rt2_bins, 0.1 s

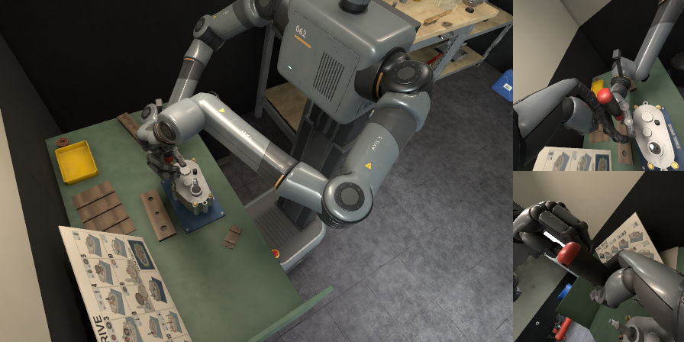R 498 -90 1087, -29 96 1, 96 29 -1, 7, tips 16 33 124, 24 57 125, 6 57 125, -14 57 121. L 521 -113 1150, -2 0 -100, -30 96 0, 0, tips 19 -47 119, 25 -58 124, 6 -51 122, -14 -43 57. Base. Camera 698 392 1807, -42 -39 -82, -77 63 10

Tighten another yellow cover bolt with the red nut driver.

0 128 128 128 128 128 128 245 128 128 128 128 128 128 128 128 128 128 128 128 128 128 128 128 128 128 232 128 128 128 128 128 128 128 128 128 128 128 128 128 128 128
